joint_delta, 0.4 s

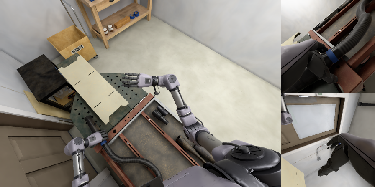R joints 9 13 105 104 -65 -102, 522 -82 1163, 60 71 -36, -26 60 75, 88, tips 15 -5 125, 25 98 126, 5 98 126, -15 98 122, -38 94 107. L joints -6 17 88 58 -83 -87, 315 264 815, -8 -6 -99, -14 99 -5, 78, tips 14 4 123, 24 -90 125, 5 -89 125, -15 -89 122, -40 -102 103. Torso joints 624. Base. Camera 214 -24 1713, 36 -16 -92, -40 -91 0

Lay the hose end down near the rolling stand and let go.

R500500501500500501499t500500500i500499500m500500500r500500500l500501499 L497508510511496506513t500506499i500497500m500494501r500495500l501504502 B500500500
